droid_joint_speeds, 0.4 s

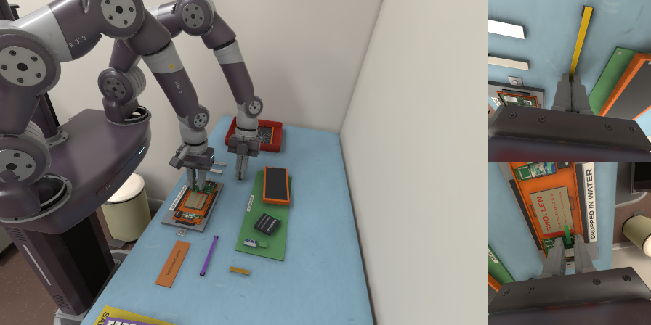R joints -46 24 28 103 -1 24 -39, 309 69 37, 1 0 -100, -100 7 -1, 19. L joints 5 25 36 93 29 32 -125, 428 165 23, -2 -26 -97, 100 -8 0, 6. Torso joints 653. Base. Camera 494 -506 540, -7 82 -57, 99 13 7

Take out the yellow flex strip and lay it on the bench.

[0.00, 0.04, 0.02, -0.02, 0.00, -0.04, 0.00, 0.80, -0.01, 0.03, 0.01, -0.02, -0.01, -0.03, 0.01, 1.00, 0.000, 0.000, 0.000, 0.000]
